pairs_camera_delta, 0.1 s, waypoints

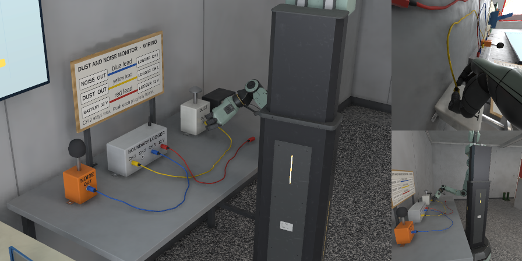R 61 -28 2593, -60 32 73, -55 50 -67, 10, tips 23 35 128, 24 74 130, 8 55 76, -14 52 66. Base. Camera 1120, 0 -91 -42

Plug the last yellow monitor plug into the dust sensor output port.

position x=+5 y=+2 z=-3 rotation rx=+0.1 ry=+0.0 rz=+0.1 grip=-10 thumb thumb_x=-1 thumb_y=+6 thumb_z=+0 index index_x=+0 index_y=-7 index_z=+0 middle middle_x=+0 middle_y=-2 middle_z=+14 ring ring_x=+0 ring_y=-3 ring_z=+14 | base forward=+0 left=+0 turn_left=+0.0
